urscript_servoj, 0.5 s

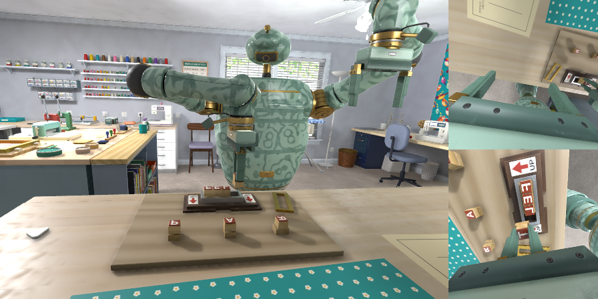R joints 108 42 -102 114 -113 100 -54, 422 -167 104, 1 0 -100, -100 -7 -1, 21. L joints 131 30 -101 86 164 -124 99, 464 158 303, -1 0 -100, 0 -100 0, 110. Torso joints 387. Base. Camera 994 -276 301, -97 12 -22, 11 99 3
servoj([1.8906, 0.7265, -1.7726, 1.9854, -1.9807, 1.7518, -0.9509]) # right
rq_move(207) # right
servoj([2.2814, 0.5301, -1.7670, 1.5021, 2.8583, -2.1699, 1.7234]) # left
rq_move(0) # left
set_torso([0.387])
set_base([0.000, 0.000, 0.0000])

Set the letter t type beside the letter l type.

servoj([1.8775, 0.7665, -1.7705, 2.0608, -1.9921, 1.7531, -0.8659]) # right
rq_move(255) # right
servoj([2.2822, 0.5301, -1.7671, 1.5031, 2.8577, -2.1699, 1.7243]) # left
